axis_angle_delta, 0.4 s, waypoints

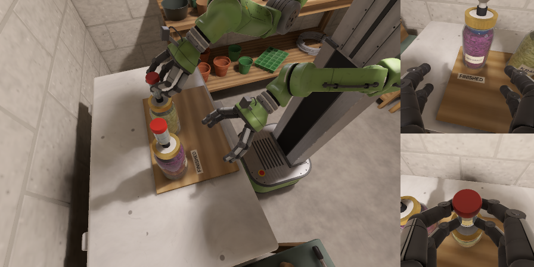R 645 21 230, 79 13 -60, 17 -98 2, 22, tips 19 -19 146, 18 20 146, -18 18 146, -18 -19 146. L 511 186 134, 83 14 -54, 17 -99 1, 115, tips 18 65 146, 18 -65 147, -18 -66 147, -18 65 147. Base. Camera 618 427 586, -12 -52 -85, -96 27 -3

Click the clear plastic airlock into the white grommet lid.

right position: -0.2 0.1 0.0; rotation: 0.89 -0.42 -0.20 0.1; gripper: 1.8; thumb: 0.0 -0.1 0.0; index: 0.0 0.1 0.0; middle: 0.0 0.1 0.0; ring: 0.0 -0.1 0.0
left position: -0.1 -0.1 0.1; rotation: 0.50 -0.61 0.61 0.2; gripper: 11.5; thumb: 0.0 0.0 0.0; index: 0.0 0.0 0.0; middle: 0.0 -0.1 0.0; ring: 0.0 0.0 0.0
base: 0.0 0.0 0.0
